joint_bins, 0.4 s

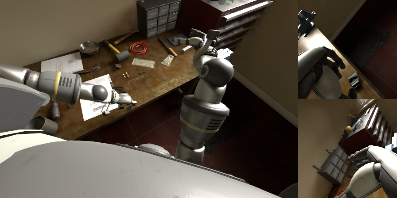R joints 14 -15 -12 129 3 -59 75, 560 -4 366, 55 82 -13, 82 -57 -9, 81, tips 13 -10 103, 18 89 104, 3 90 105, -11 90 102, -24 88 86. L joints 64 66 -110 114 37 -17 18, 386 201 23, 1 0 -100, -54 84 0, 26, tips 13 -12 90, 13 -67 91, 5 -36 62, -9 -34 56, -18 -33 50. Torso joints 275. Camera 149 17 599, 48 13 -87, 26 -97 0

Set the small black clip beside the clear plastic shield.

128 128 128 128 128 128 128 255 128 128 128 128 128 128 128 128 128 128 128 128 128 128 128 120 124 131 120 123 132 130 83 128 128 128 128 128 128 128 128 128 128 128 128 128 128 128 128
